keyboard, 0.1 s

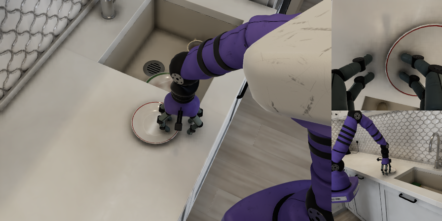R 56 878 501, -1 100 0, -99 -1 12, 47, tips 18 -31 147, 18 31 147, -18 30 147, -18 -31 147. Camera 1100, 2 85 53, 100 -2 0

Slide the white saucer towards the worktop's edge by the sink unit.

> d16 w5 x1
